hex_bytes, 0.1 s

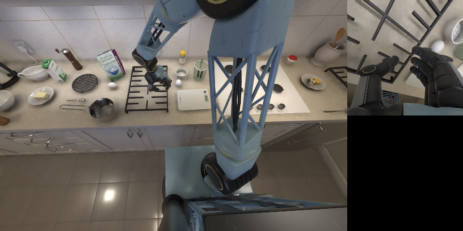R -82 622 560, 16 97 19, 81 -23 54, 29, tips 0 -28 176, 30 25 178, 0 25 178, -30 26 178. Base. Camera 713, 0 87 49, 100 0 0

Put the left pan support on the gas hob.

87D7867F58447E593CCD5800800800800800800800800800800800800800800800
